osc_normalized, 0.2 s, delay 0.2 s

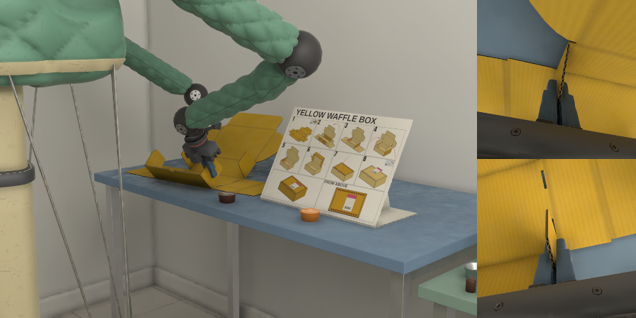R 547 223 52, 47 20 -86, 40 -92 0, 3. L 604 520 62, -16 -7 -98, 40 -92 0, 2. Base. Camera -364 -1690 509, 46 87 -19, 88 -47 -1

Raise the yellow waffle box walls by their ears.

[0.019, 0.089, -0.017, -0.109, 0.254, 0.011, 0.99, -0.078, 0.050, -0.015, 0.090, -0.222, -0.001, 0.99, 0.000, 0.000, 0.000]
